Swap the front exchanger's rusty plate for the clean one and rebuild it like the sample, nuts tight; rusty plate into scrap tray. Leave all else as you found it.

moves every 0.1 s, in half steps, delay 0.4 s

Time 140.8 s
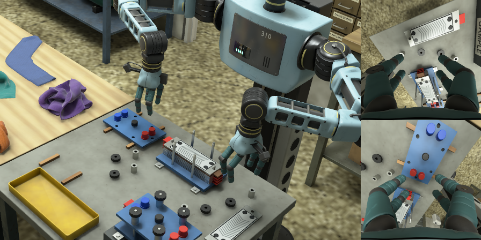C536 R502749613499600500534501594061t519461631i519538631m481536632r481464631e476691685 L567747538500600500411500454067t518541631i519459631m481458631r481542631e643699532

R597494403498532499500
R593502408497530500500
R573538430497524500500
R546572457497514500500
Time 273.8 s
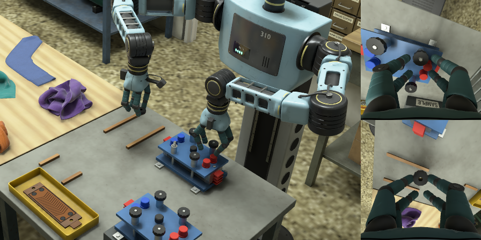C536 R491747604500600501465501406024t518480631i519519631m481513629r481487629e476693679 L550756574500600500589500455039t519527631i519472632m481475631r481525631e613690533

R580500415500452500500i503489496m500498499r500502499 L545480426500386500500
R586500410500450500500t500508497i503488496m500498499r500502499 L550488420500376500500
R588504411499450502500i503487495m500497499r500503499 L551492423500374500500e581494495
R583508417497452500500i503487495 L547494427500372500500e571492500
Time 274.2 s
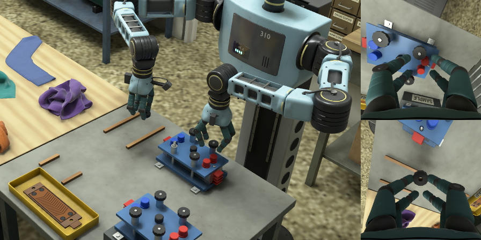C536 R496747599500600500476500403023t518480631i519519631m481511629r481488629e476693674 L551750572501600500595500468038t519527631i519473631m481473631r481527631e615688532

R564516438497460500500t500509497i503485495m500497499r500503499 L545496433498372499500
R542520459498472499500t500510497i503484494m500497499r500503499 L541496435498372499500
R522516479498484499500i503484494m500497499r500503499 L539496437498372499500
Ri503484494 L534496440498376499500
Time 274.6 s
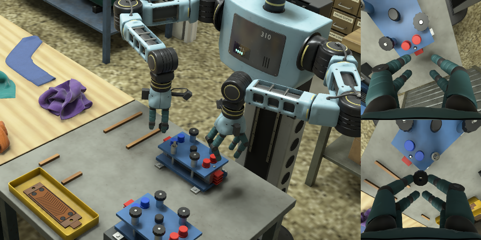C536 R510748583500600501506501400023t518480631i519519631m481509628r481491628e480694656 L559748558500600501591500541038t519527631i519473631m481473631r481527631e629688530

Ri503485495m500499500r500501500 L528498448498388499500
Rt500509498i503485495 L521498458498406499500
Ri503486495m500501500r500499500 L513498474500440500500
Rt500508498i503487496 L506498489500470500500
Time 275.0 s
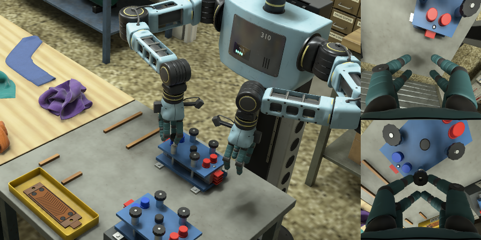C536 R518751575500600500522500402023t518480631i519519631m481507627r481493627e485695645 L566748546500600501536499593038t519527631i519473631m481473631r481527631e640688531

Rt500507498i503488496m500502501r500498501 L501498498
Rt500506498i503490497m500503501r500497501
Ri503490497m500503501r500497501 L500498503
Ri503490497m500503501r500497501
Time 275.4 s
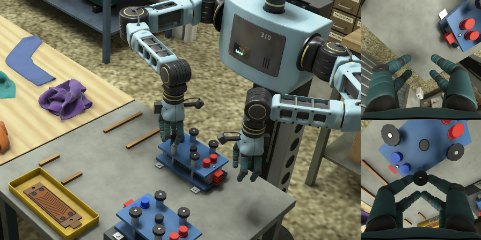C536 R518751575501600500523500403023t518480631i519519631m481508627r481492627e485696645 L570748538500600501485499599038t519527631i519473631m481473631r481527631e646688532

Ri503490497
R499498504t500508498i503487496m500498500r500502500
Rt500509497i503486495m500496498r500504498 L499498504
Ri503485495
Ri503486495m500498499r500502499
Rt500508498i503487496m500500501r500500501
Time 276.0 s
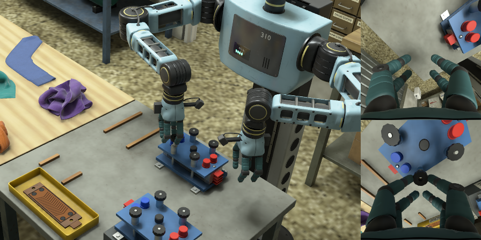C536 R518751575501600500522500403024t518480631i519519631m481511628r481489629e485696645 L570748538500600501483499599038t519527631i519473631m481473631r481527631e646688532

Ri503487496m500501501r500499501
Ri503487496
R500504503500496500500t500507498i503488496m500501500r500499500 L501498506500478500500e493492499
R500512503499492502500t500506499i503489497m500503501r500497501 L497498513500438500500
R500518503499486502500t500505499i503490497 L494498518498402499500
R499524502499484502500i503491497m500503501r500497501 L491500518498384499500
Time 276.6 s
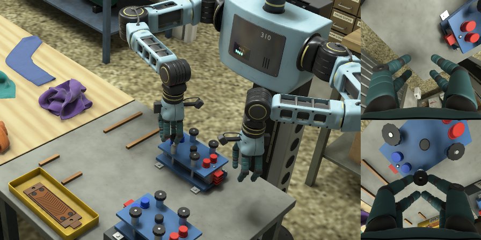C536 R518751575501600500522500403023t518480631i519519631m481508628r481492628e485696645 L570747538500600501483499599038t519527631i519473631m481473631r481527631e646688532

R499520504500502500500i503491498 L486500517500378500500
R498512509500534500500i503492498m500503501r500497501 L485500516500376500500
R498504516500576500500t500504499i503492498 L483498512500376500500e480496497
R498500522500610500500i503492498 L481498508500376500500e477490497
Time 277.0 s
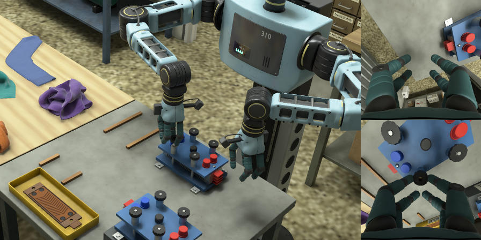C536 R518752575500600500527500404024t518480631i519519631m481510628r481490628e485696645 L569747540500600501455499589038t519527631i519473631m481473631r481527631e645688532

R501500524500634500500t500504499i503491497m500501500r500499500 L479498504500376500500
R507500523500644500500t500505499i503490497m500499500r500501500 L479498501498376499500
R513502523500648500500t500505498i503489496m500498499r500502499 L481498498498378499500
R515502520500648500500t500507498i503489496m500497499r500503499 L484498495500378500500
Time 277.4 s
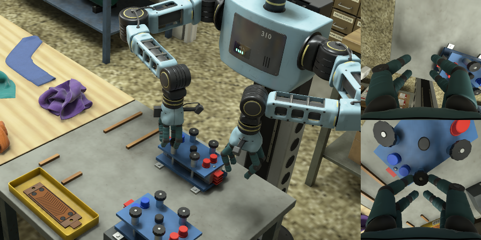C536 R518755575500600500518500402024t518480631i519520631m481512629r481488629e485697646 L567748542500600500410500544038t519527631i519473631m481473631r481527631e642688531

R519500515500648500500i503489497 L485500490500376500500
R523500510500648500500t500508498i503487496m500496499r500504499 L487500487500376500500
R522500505500648500500t500509497i503487495m500496498r500504498 L490498487498376499500e488498499
R523500500500648500500i503487496m500497499r500503499 L492498484498376499500e493494499
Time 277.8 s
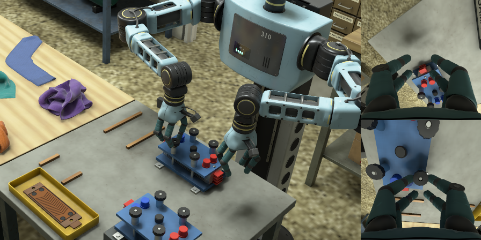C536 R518755579500600500443500418024t518480631i519520631m481513629r481487629e484699648 L564747542500600500404500471038t519527631i519473631m481473631r481527631e639687531

R521500496500648500500t500508498i503488497m500500499r500500499 L497498485500376500500e497492500
R517500491500648500500i503489497m500502501r500498501e511508483 L501500483499376502500
R516500487500646500500t500508498i503489497 L505498484500378500500
R511500483500648500500i503489497 L507498485500378500500
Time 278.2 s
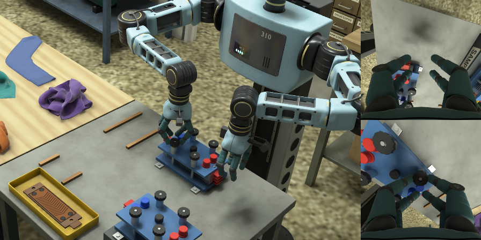C536 R522755581500600500400500505023t518480631i519519631m481509628r481491628e484700648 L561748539500600500459500409038t519527631i519473631m481473631r481527631e637687530

R506500482500648500500t500507498i503490497 L507498488500400500500
R500500480500648500500i503490497m500501500r500499500 L505498494500438500500
R495500481500648500500i503491497m500502500r500498500
R491500483498648499500t501506498i503491497
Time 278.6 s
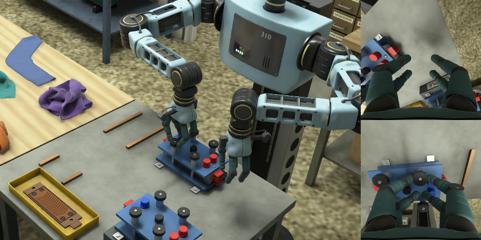C536 R526755579500600500441500581023t518479631i519519631m481510628r481490628e486702645 L561747536500600500532500405038t519527631i519473631m481473631r481527631e637686531

R487502484498648499500i503491497
R483500486499646502500t501508498i503488496m500498500r500502500
R479500491500646500500t500510497i503484494m500494498r500506498
R477500497500646500500t500511496i503481493m500492497r500508497
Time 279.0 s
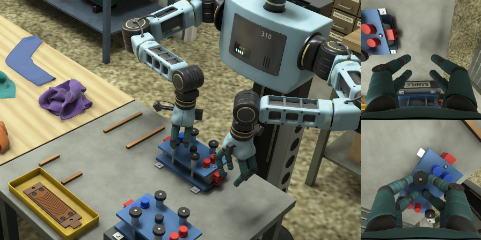C536 R526755575500600501526499597024t518480631i519519631m481511628r481489628e489704642 L562747534500600500570500429038t519527631i519473631m481473631r481527631e638686531

R476500501500648500500t500510497i503483494m500495498r500505498
R477500507500648500500t500508498i503485495m500499500r500501500
R479500511500636500500t500506498i503487495m500502501r500498501
R483500512499616502500i503489496m500504501r500496501
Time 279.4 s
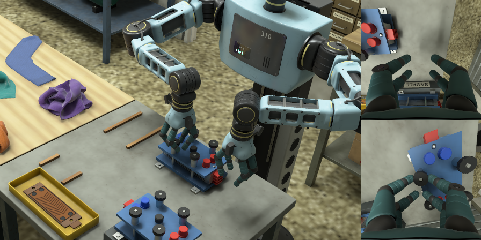C536 R524755572500600500592500540023t518481631i519520631m481510628r481490628e490706641 L562747534500600500570500429038t519527631i519473631m481473631r481527631e638686531

Rt500503499i501494498m500501500r500499500
R498500503500502500500t501500500i500499500m500499499r500501499
R507500498500438500500t500498500i500502500m500500499r500500499
R515500494500392500500t500495500i500503500m500503500r500497500
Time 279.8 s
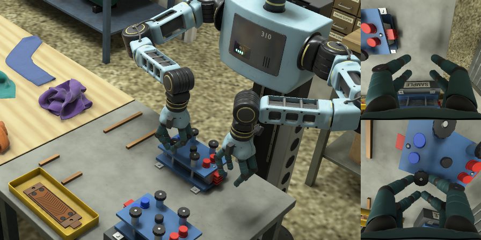C536 R520755572501600500589499455023t518481631i519520631m481507627r481493627e490709643 L562747534500600500570500429038t519527631i519473631m481473631r481527631e638686531

R521500496500366500500t500493500i500504500m500510502r500490502
R524498499500356500500t500496500i500503499m500512503r500488503
R523498506500354500500i500501499m500512503r500488503
R523498510500354500500m500509502
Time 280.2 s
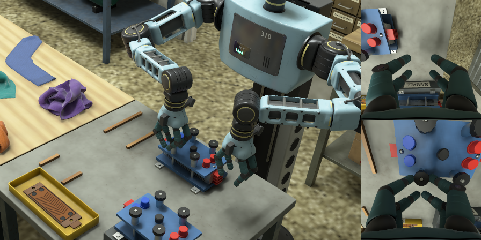C536 R519755573500600500578499437025t518481631i519522632m481509627r481491627e489709643 L562747534500600500570500429038t519527631i519473631m481473631r481527631e638686531

R520498516500352500500r500494501
R516498518498352499500m500503501r500497501
R513500523498352499500m500502501r500498501
R509498525500354500500
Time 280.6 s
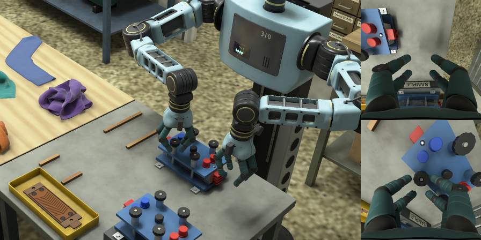C536 R523755572500600500598500521035t518475631i519526631m481519629r481481629e490707641 L562747534500600500570500429038t519527631i519473631m481473631r481527631e638686531

R503498525500354500500
R499498524500354500500
R494500523500352500500
R490500523500352500500
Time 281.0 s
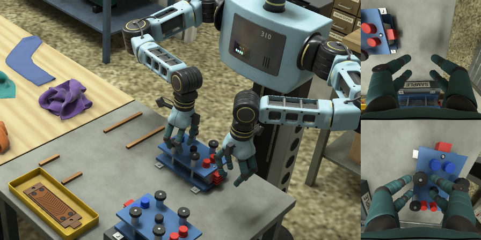C536 R526755575500600500544500590034t518475631i519525631m481524631r481476631e489704642 L562747534500600500570500429038t519527631i519473631m481473631r481527631e638686531

R484500520500352500500
R480498515500354500500
R479498511500354500500
R478498505500354500500
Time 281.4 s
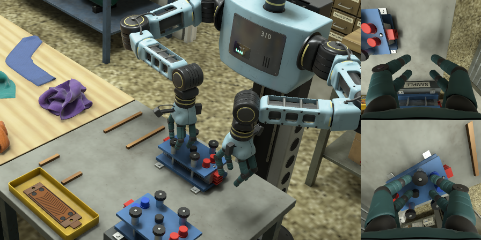C536 R526755578500600500458500591034t518475631i519525631m481525631r481475631e487702644 L562747534500600500570500429038t519527631i519473631m481473631r481527631e638686531

R477500500500352500500 L500500503
R478500495500352500500
R481498492500352500500
R484498488500352500500
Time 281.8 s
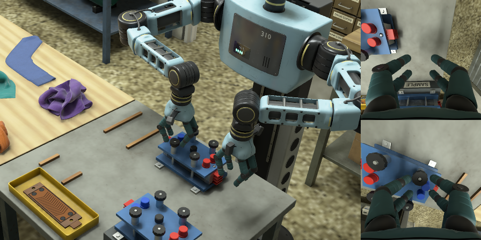C536 R523755581500600500403500524034t518475631i519525631m481525631r481475631e485700647 L562747534500600500570500429038t519527631i519473631m481473631r481527631e638686531

R488498483500354500500
R492500481500354500500
R495500481500364500500t500504501i500496501m500495500r500505500
R500498484500384500500
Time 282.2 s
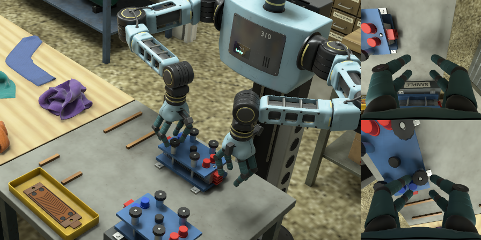C536 R519755580500600500421500439034t518475631i519525631m481525631r481475631e484698648 L562748534500600500570500429038t519527631i519473631m481473631r481527631e638686531

R503498490500416500500t500505500i500496500m500495500r500505500
R502498497499454502500m500498500r500501500
Rt500507498i500489497m500490497r500510497
R500500503t500514494i500478491m500479491r500521491
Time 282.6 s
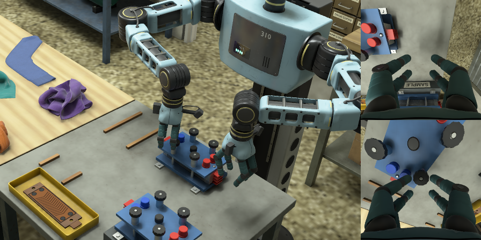C536 R517755577500600500496500400033t518475631i519525631m481524631r481476631e485697646 L562748534500600500570500429038t519527631i519473631m481473631r481527631e638686531

Rt500519492i500469486m500471486r500529486
Rt500517493i500472487m500480490r500520490 L500498503
R501498506500516500500t500513496i500477491m500493497r500508497
R500498510500542500500t500511496i500480492m500495498r500505498
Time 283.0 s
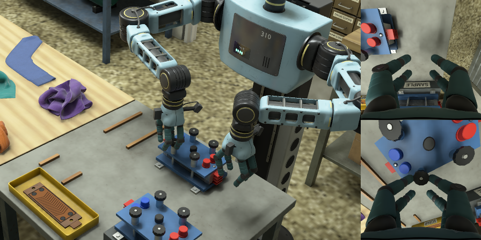C536 R518755575499600500532500405025t518480631i519522631m481519631r481481631e486696645 L562748534500600500570500429038t519527631i519473631m481473631r481527631e638686531

R502498514500578500500t500509497i500482493m500497499r500503499
R502498520500612500500t500508497i500484494m500499499r500501499
R505498522500634500500i500486495m500500499r500500499
R510498523498642499500t501507498i500487496m500501500r500499500
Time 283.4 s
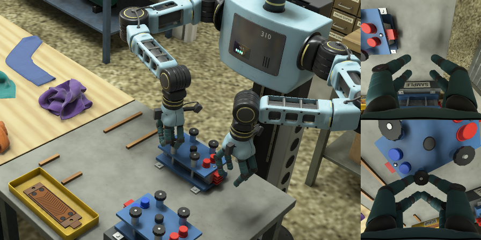C536 R517755575499600500530500405022t518482630i519520631m481506626r481494626e486696645 L562747534500600500570500429038t519527631i519473631m481473631r481527631e638686531

R514498521498646499500t501508498i500486495m500499500r500501500
R516498518500648500500t501510497i500483494m500496499r500504499
R520500513500648500500t500511496r500505498
R524500509500648500500i500484494r500504498
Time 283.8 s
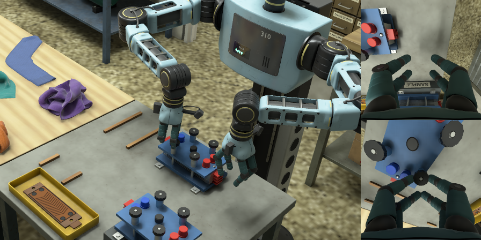C536 R518755578499600500472500404023t518481630i519520631m481507626r481493627e485697646 L562747534500600500570500429038t519527631i519473631m481473631r481527631e638686531

R523498503500648500500t500510497i500485495m500498499r500502499
R522498497500648500500t500509497i500486495m500499499r500501499
R521498493500648500500m500499500r500501500
R519500489500648500500i500487496r500501500
